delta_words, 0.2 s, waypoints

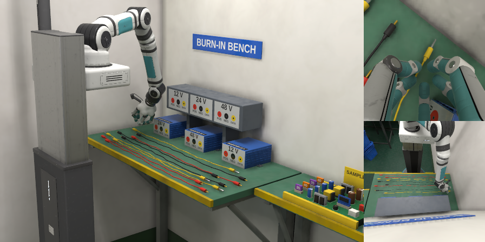R -218 673 2582, -39 76 51, 90 20 38, 26, tips 0 -21 146, 20 -7 146, 12 17 146, -12 17 146, -20 -7 146. Base. Camera 752, 0 25 97, 100 -1 0

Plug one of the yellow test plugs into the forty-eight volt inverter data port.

R left 16 down 12 away 30 open 1t500500500i500500501m500500501r500500501l500500501 B500500500
